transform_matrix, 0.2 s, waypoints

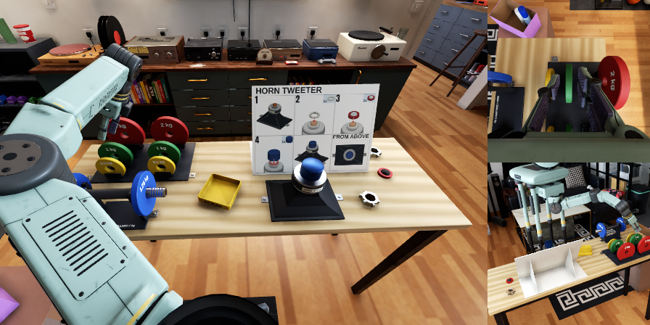R 887 235 965, 14 54 -83, 96 -26 0, 32. Base. Camera 234 -25 1354, 69 -21 -70, -30 -96 0
matrix: 0.220 0.965 0.145 0.887 0.799 -0.263 0.541 0.235 0.560 -0.003 -0.829 0.965; gripper: 0.032
base: 0.000 0.000 0.000

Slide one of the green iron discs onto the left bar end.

matrix: 0.221 0.965 0.145 0.890 0.804 -0.264 0.534 0.244 0.553 -0.002 -0.833 0.935
